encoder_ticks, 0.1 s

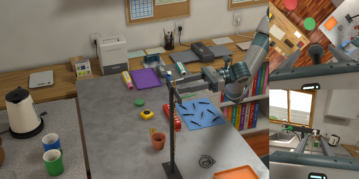R joints 32 20 0 111 137 78 36, 696 -566 1301, 57 -82 -5, -82 -57 1, 55. L joints 131 6 -106 72 -48 94 -119, 591 -30 1457, 0 0 -100, 0 -100 0, 128. Torso joints 886. Camera 1786 -252 1996, -77 -36 -53, -38 92 -7
2409,2270,2045,3307,3608,2930,2459,55,3537,2115,837,2862,1497,3114,694,128,886

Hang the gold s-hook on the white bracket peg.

2396,2253,2034,3346,3588,2955,2445,55,3537,2116,837,2862,1497,3114,694,128,886
